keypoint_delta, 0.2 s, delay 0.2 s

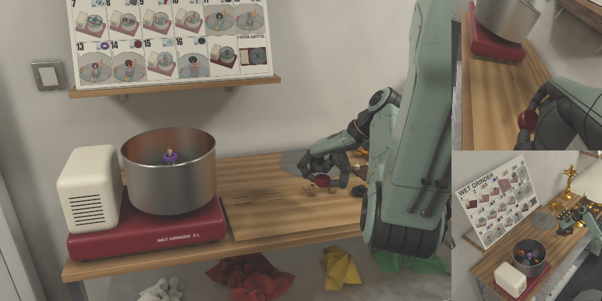R 248 472 770, 0 100 -1, -82 0 57, 20, tips 22 29 128, 23 83 130, 8 53 79, -13 49 71. Base. Camera 562, -1 43 90, 100 3 0

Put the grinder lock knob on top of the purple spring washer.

R442422517486500504509500485t501508498i501491497m500501497r500501497 B500500500
